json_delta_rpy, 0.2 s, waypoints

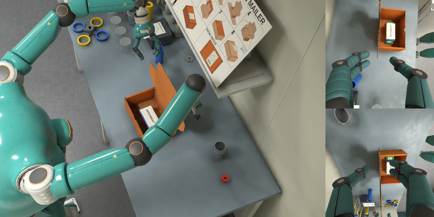R 614 -136 245, -3 12 -99, -100 0 3, 44, tips 0 -31 145, 12 30 147, -12 30 147. L 612 192 238, -3 -48 -87, -100 0 3, 45, tips 0 31 145, 12 -30 146, -12 -30 146. Base. Camera 117 -855 1662, 26 46 -85, 90 -43 4

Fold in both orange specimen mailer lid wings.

{"right": {"position": {"x": 2.4, "y": 2.8, "z": -22.0}, "rotation": {"roll": 0.1, "pitch": -0.4, "yaw": 0.0}, "thumb": {"thumb_x": 0.0, "thumb_y": -0.9, "thumb_z": 0.0}, "index": {"index_x": 0.0, "index_y": 0.3, "index_z": 0.1}, "middle": {"middle_x": 0.0, "middle_y": 0.7, "middle_z": 0.1}}, "left": {"position": {"x": 3.8, "y": -11.5, "z": -19.2}, "rotation": {"roll": -0.2, "pitch": -0.6, "yaw": 0.0}, "grip": 0.35, "thumb": {"thumb_x": 0.0, "thumb_y": 0.9, "thumb_z": -0.1}, "index": {"index_x": 0.0, "index_y": 0.7, "index_z": -0.1}, "middle": {"middle_x": 0.0, "middle_y": 0.7, "middle_z": -0.1}}, "base": {"forward": -0.1, "left": -0.1, "turn_left": 0.0}}
